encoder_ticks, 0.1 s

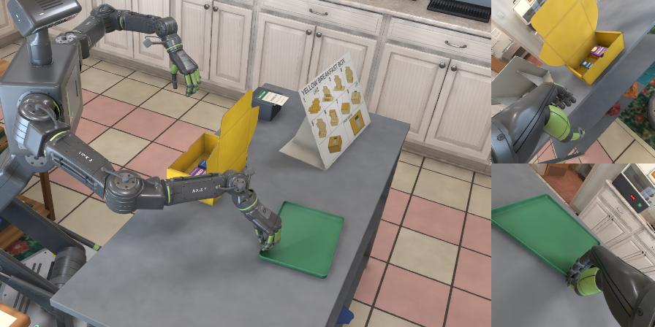R joints 71 38 -72 58 49 -59 45, 680 -342 838, 0 0 -100, 95 -33 0, 0, tips 15 39 124, 20 52 125, 4 52 124, -12 51 122, -28 50 109. L joints 91 78 -80 117 99 -63 -6, 422 273 991, -1 -1 -100, -71 70 0, 52, tips 15 -13 124, 21 -80 126, 4 -80 125, -12 -81 121, -27 -83 110. Torso joints 374. Base. Camera 451 -1504 1946, 10 81 -58, 99 -7 8
2861,2476,1224,2708,2610,1378,2563,0,15,39,124,20,52,125,4,52,124,-12,51,122,-28,50,109,3083,2941,1137,3385,3179,1334,1985,52,15,-13,124,21,-80,126,4,-80,125,-12,-81,121,-27,-83,110,374,0,0,2048

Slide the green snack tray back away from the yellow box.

2863,2465,1224,2689,2608,1383,2558,0,17,55,118,20,44,122,4,50,123,-12,48,120,-28,50,109,3083,2940,1137,3385,3179,1334,1985,52,15,-13,124,21,-80,126,4,-81,126,-12,-81,122,-27,-83,110,374,0,0,2048
